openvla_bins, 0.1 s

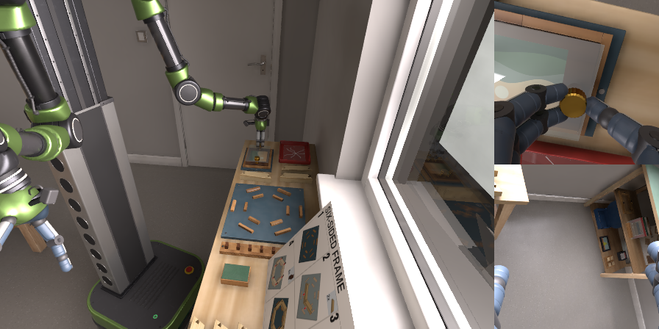R -371 183 468, 28 94 -21, -24 -14 -96, 126, tips 0 -75 146, 12 74 147, -12 74 147. L 66 -106 1418, -1 86 51, 2 -51 86, 13, tips 0 15 144, 12 -16 145, -12 -14 145. Base. Camera 722, 0 -85 -53

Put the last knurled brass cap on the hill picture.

128 128 128 128 128 128 255 128 128 128 128 128 128 128 128 128 129 128 128 128 156 146 0 128 128 128 128 127 129 128 128 128 128 128 128
